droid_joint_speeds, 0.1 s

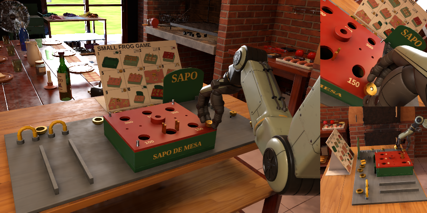R joints 16 19 95 14 -79 -22, 676 -99 114, 0 -1 -100, 99 14 0, 30, tips 19 32 148, 31 81 150, 8 81 150, -13 49 79. Torso joints 830. Base. Camera -85 308 522, 88 -27 -39, -28 -96 3

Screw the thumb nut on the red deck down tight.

[0.22, 0.34, -0.52, 0.76, -0.47, -1.41, 0.74, 0.000, 0.000, 0.000, 0.000, 0.000, 0.000, 0.000, 0.000, 0.000, 0.000, 0.001, 0.012, 0.000, 0.000, 0.000, 0.00]
